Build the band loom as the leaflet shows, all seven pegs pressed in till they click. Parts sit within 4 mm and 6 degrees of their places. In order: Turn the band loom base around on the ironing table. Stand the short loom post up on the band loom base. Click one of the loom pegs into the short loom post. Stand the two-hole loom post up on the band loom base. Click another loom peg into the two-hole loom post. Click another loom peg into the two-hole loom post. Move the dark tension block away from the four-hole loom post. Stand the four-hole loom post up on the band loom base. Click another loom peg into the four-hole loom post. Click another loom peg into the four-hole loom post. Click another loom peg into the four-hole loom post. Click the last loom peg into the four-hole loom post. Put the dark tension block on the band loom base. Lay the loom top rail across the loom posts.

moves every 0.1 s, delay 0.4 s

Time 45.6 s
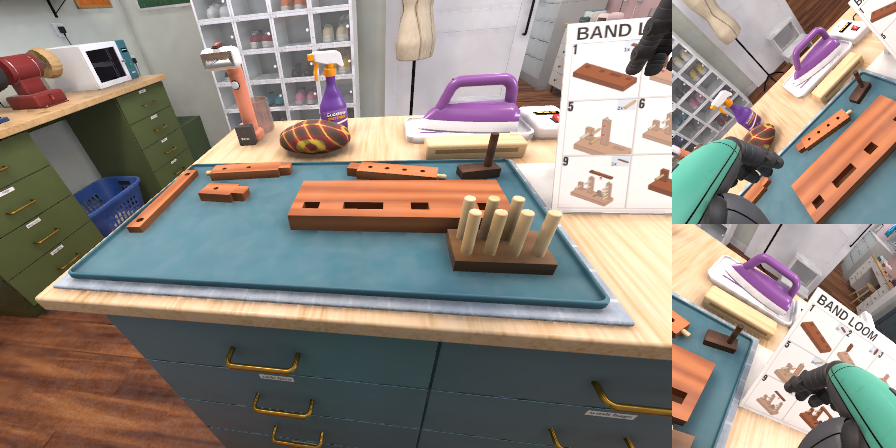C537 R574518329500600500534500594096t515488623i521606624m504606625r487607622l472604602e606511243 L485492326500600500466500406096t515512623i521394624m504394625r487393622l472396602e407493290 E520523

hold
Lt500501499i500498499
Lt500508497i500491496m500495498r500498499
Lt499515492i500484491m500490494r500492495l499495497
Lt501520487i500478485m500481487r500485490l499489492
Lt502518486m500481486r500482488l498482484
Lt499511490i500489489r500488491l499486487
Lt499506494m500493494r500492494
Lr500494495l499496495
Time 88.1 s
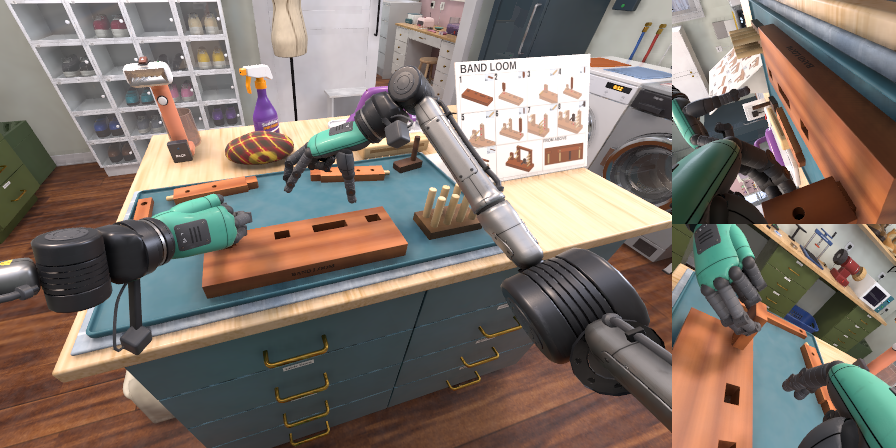C540 R492575367483599502402483510096t515488623i524605624m506606625r490540566l478539560e559564300 L450578347475546585404499472038t515482624i523429625m506429625r490457556l478458551e374529251 E496533

hold
Rt500504501i500493501m500496500 Lt501483497i499508498m500508497
Rt500510501i500487501m500490500 L499501499t500497500i500501500m500501500
Rt500511501i500486501m500488500 Lt500501500i500499500m500499500
R501499500t500512500i500488500m500488500 L500500500t500501500i500499500m500499500
R505499500500502500500t500512500i500489500m500488500 L501499498t500502500i500498500m500498500
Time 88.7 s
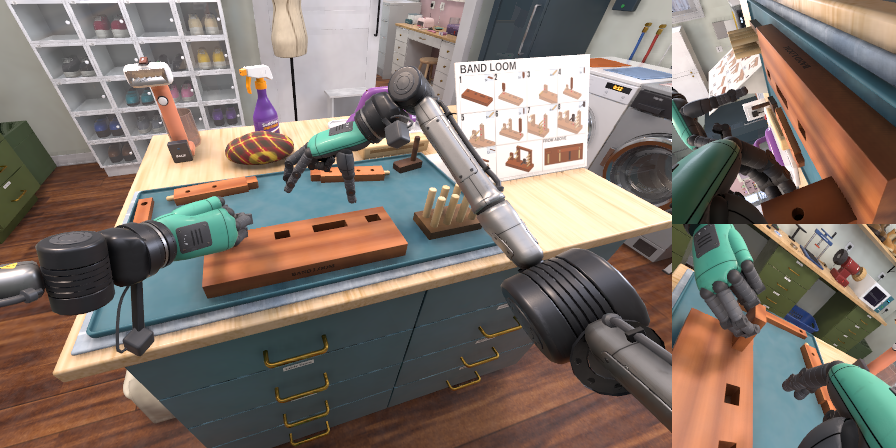C540 R492575367483599502402483510096t515488623i524605624m506606625r490540566l478539560e559564300 L450579348475545585404499472038t514482624i523429625m506429625r490457556l478458551e374530251 E496533

R511498501499505500500t500513500i500489500m500488500 L502497494500499500500t501502500i500498500m500498500
R522498502499509500500t500514500i500489500m500488500 L504493490500499499500t501506500i500492500m500492500r500501502l500501502
R532497502498512500500t500512500i500488500m500488500 L505490488499498498500t501507500i500490500m500490500r500503504l500501503
R542496503497516499500t500510500i500493500m500488500 L506489489497494496500t500505500m500491500r500502506l501502506
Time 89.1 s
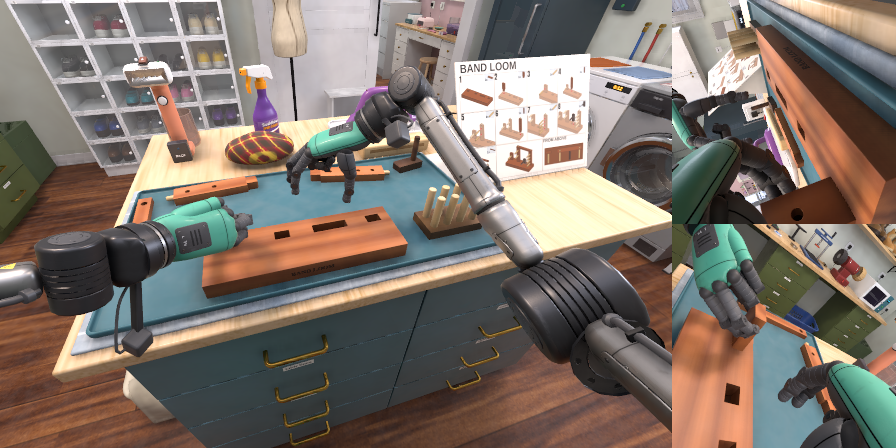C540 R492575367483599502402483510078t515499624i524590626m506594625r490540566l478539560e559564300 L450579347475546585404499472042t514484624i523427625m506427625r490457556l478458551e374530251 E496533

R548496504497518499500t500509500i500494500m500495500 L507489492496489493500t500502500r500500504l501501504
R551496505497519499500t500502500i500497500m500495500 L507489498494485489500r500500503
R551497505497520499500t500503500m500497500 L506490503493482486500r500500502l500500502
R551497504497520499500i500498500l501500499 L502490506492480485500r500500502e510490520
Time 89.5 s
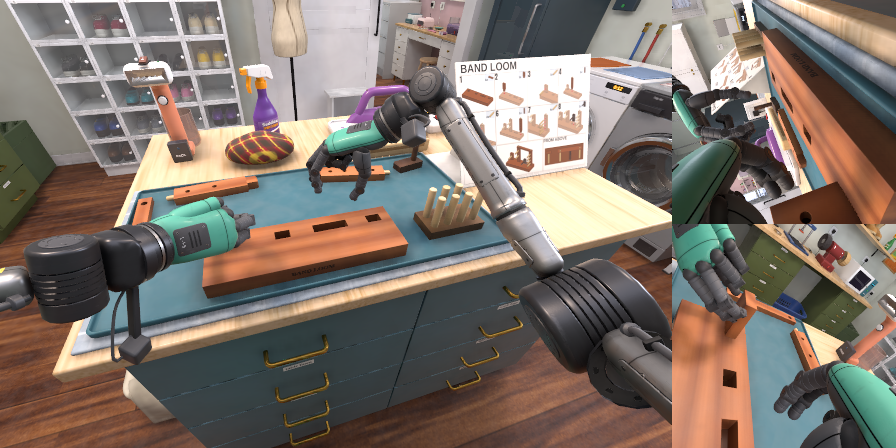C540 R501574368484599502404484522048t515515624i524576626m506580625r490540566l478539560e566567298 L451577344474547584405500470054t515489625i523420625m506420625r490458558l478459552e374529249 E496533

R551497504497520499500t501510498i500494499m500495499r500501498l501500498 L500491507491479484500r500500502e512489520
R551498504497520499500t500501500i500499500m500499500r501500500l500500499 L499491507492478484500r500500502l501500502
R551498504496520499500i500501500 L497491507492478484500
R551500505496519499500r500500501l500500501 L496492507491479484500
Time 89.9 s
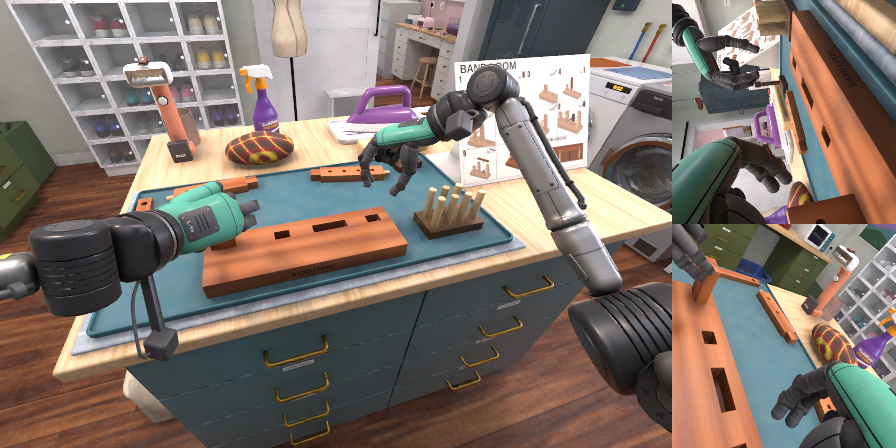C540 R522572370486599503414486550034t515521624i524570626m506572625r490540566l478539560e578569292 L453573342465558573414511450060t515491624i523416625m506416625r490459563l478460557e376527255 E496533

R550502505497519498500 L496493507491479484500r500501501l500501501
R546503504497518498500 L496494506492479485500
R540504503498516499500 L496494506492479485500e509493511
R530505503498511499500 L495494507492479484500
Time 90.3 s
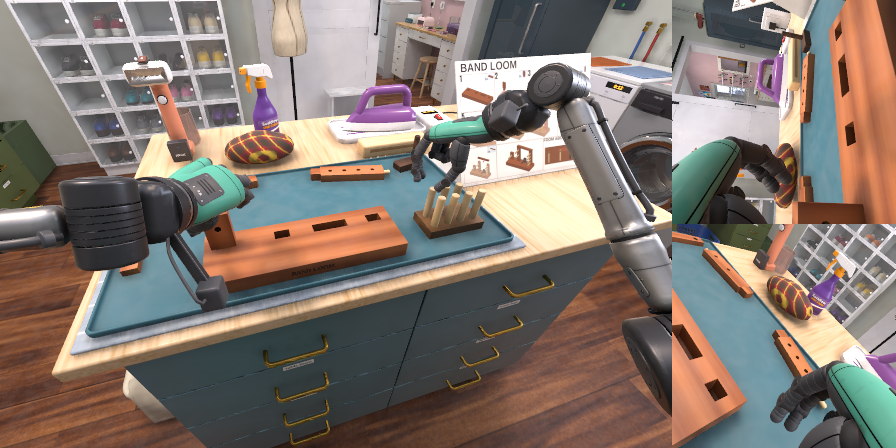C540 R545571372487599502434490574028t515525624i524568625m506569625r491540566l478539559e589569287 L452569344461576552439521424060t515491625i523416625m506416625r490459565l479460559e380523262 E496533

R519504502499507499500 L495494507492479484500
R509502501499504499500 L494496506491479484500
R504500500 L494496506491479485500
L494496506492481486500
